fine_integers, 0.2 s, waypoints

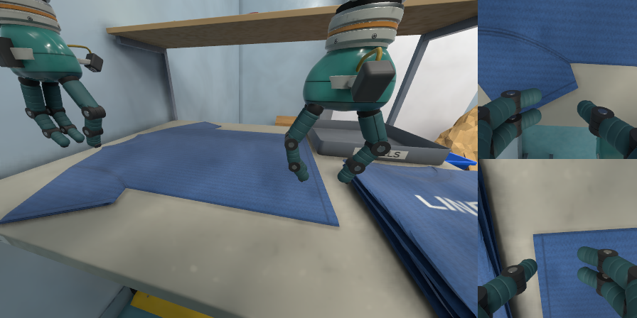R 418 -48 92, 0 0 -100, 2 100 0, 40, tips 0 -29 146, 12 28 146, -12 28 146. L 377 350 123, 0 0 -100, 0 -100 0, 35, tips 0 29 144, 12 -24 145, -12 -24 145. Base. Head 14 26. Camera 191 23 208, 87 22 -43, 25 -97 0
41819,-4768,9159,-262,-31387,42,3986,0,-2909,14562,1152,2788,14619,-1151,2788,14619,37708,35022,12307,31387,-16,21,3513,0,2865,14441,1151,-2358,14528,-1152,-2358,14528,0,0,0,2489,4489

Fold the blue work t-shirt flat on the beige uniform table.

41815,-4787,9169,-260,-31388,51,3960,0,-2896,14513,1152,2756,14610,-1152,2756,14610,34957,37821,10814,31415,-12,0,3932,0,2958,14533,1151,-2807,14617,-1151,-2808,14617,-1,20,0,2465,4477
